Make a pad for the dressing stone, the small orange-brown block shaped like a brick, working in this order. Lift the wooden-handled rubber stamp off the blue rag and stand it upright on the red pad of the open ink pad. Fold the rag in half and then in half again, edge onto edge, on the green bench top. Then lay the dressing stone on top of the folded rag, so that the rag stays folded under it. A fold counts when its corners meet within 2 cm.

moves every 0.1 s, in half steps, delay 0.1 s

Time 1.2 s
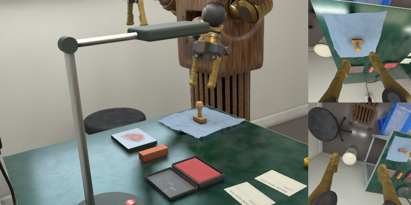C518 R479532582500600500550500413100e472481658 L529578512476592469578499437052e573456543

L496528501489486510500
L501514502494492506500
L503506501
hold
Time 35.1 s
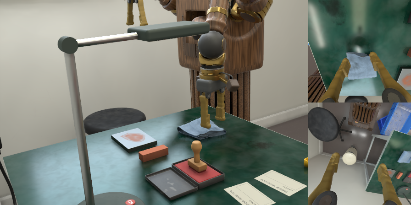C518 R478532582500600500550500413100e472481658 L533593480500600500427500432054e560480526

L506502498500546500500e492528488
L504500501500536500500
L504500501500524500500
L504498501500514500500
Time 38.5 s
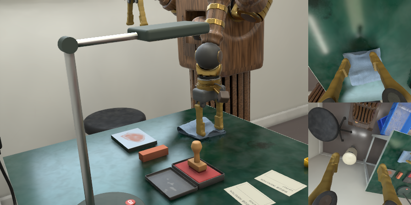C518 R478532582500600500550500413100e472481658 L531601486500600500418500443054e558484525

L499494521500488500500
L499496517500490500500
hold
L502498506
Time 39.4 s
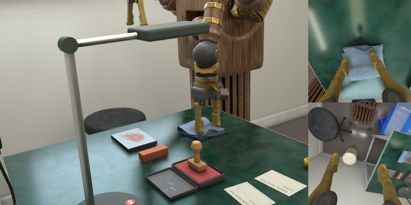C518 R478532582500600500550500413100e472481658 L530600489500600500422501438054e556482527

L523464455
L533478433
L538496424
L533520441
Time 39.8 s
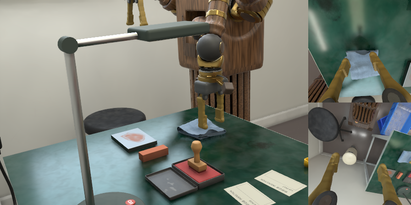C518 R478532582500600500550500413100e472481658 L533595481500600501422501438054e562482524

L522538463498500501500
L510538491498498501500
L501528508
L495514518498496501500e463530504
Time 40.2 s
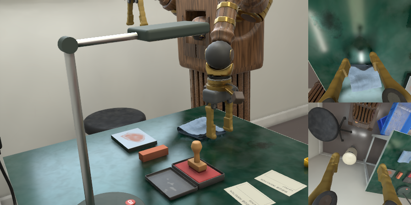C518 R478532582500600500550500413100e472481658 L536601475500600500422500437054e562487521

L491506524498496501500
L490500526500494500500
L492498528500494500500
L493496523
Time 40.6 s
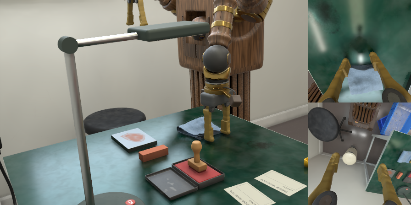C518 R478532582500600500550500413100e472481658 L535602478500600500424500436054e560487522

L495498518500496500500
L497498511
hold
hold
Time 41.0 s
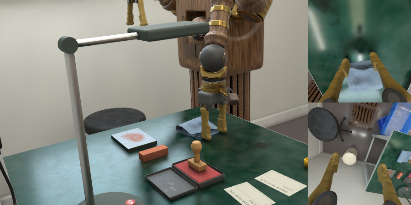C518 R478532582500600500550500413100e472481658 L533602481500600500425500433054e558486524

hold
L508494498
L508490493500496500500
L509482489500488500500
L505474488500476500500
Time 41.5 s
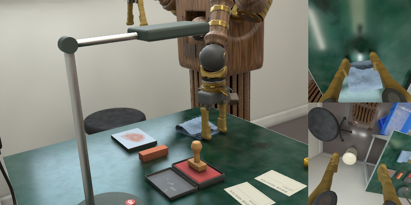C518 R478532582500600500550500413100e472481658 L534602481500600500426500433054e559486523

L499468490498464501500
L494466494498458501500
L492466496500454500500
L491468499500454500500
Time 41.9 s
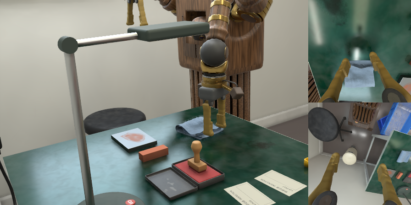C518 R478532582500600500550500413100e472481658 L533597479500600500441500419054e558483526

L494474500500462500500
L496480501500472500500
L500486500500482500500
L501492502500490500500
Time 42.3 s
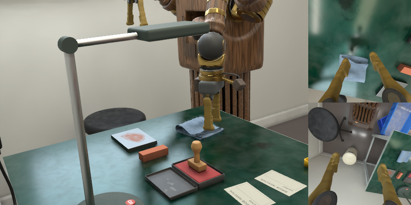C518 R478532582500600500550500413100e472481658 L532593478500600500458500409054e556481527

L503496501
hold
hold
L501498504500492500496
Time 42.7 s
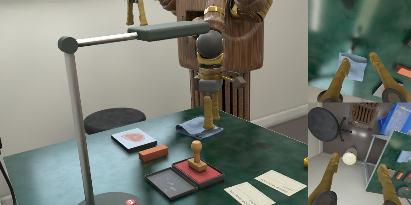C518 R478532582500600500550500413100e472481658 L531592478500600500462500408054e556481528

L497500505500484500488
L492500509500472500500
L487502513500462500492
L483502514500454500500
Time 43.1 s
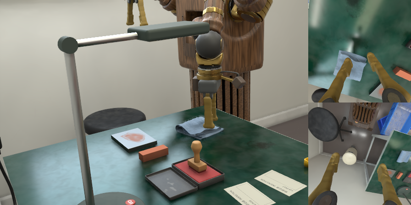C518 R478532582500600500550500413100e472481658 L530593479500600500472500404038e554481528

L482502514500452500491e447534517
L483504514498452501500
L482504514498452501492
L484502516500452500500
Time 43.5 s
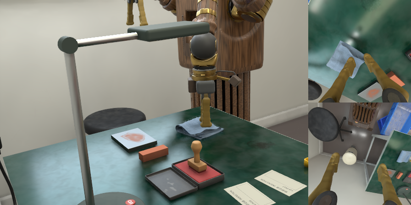C518 R478532582500600500550500413100e472481658 L527593481500600500499500400021e549482532

L483502514500450500493
L483502514500450500500
L483504514500452500492
L483506514500454500500
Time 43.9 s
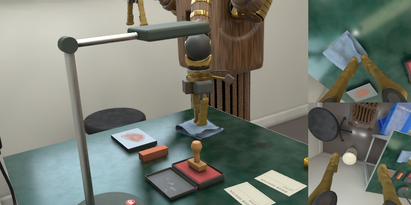C518 R478532582500600500550500413100e472481658 L523594483500600500530500405000e543484536

L485512513500458500500
L490524509500470500500
L496536506500482500500
L503538501
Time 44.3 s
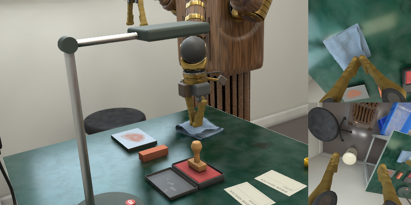C518 R478532582500600500550500413100e472481658 L521598485501600500548500412000e540487537

L507532496499496503500
L512518492
L513508487
L513500487
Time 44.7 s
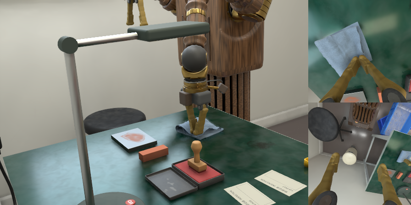C518 R478532582500600500550500413100e472481658 L522602484500600500550500413000e540490535

L510498491
L507498496
hold
hold
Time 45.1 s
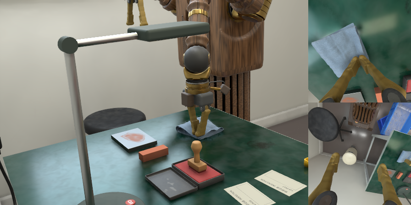C518 R478532582500600500550500413100e472481658 L523602482500600500550500413000e541491533

L504498501
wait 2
L504488501
L502476499500500500510
L495456491499500503508
L481438479496500508518e492502507
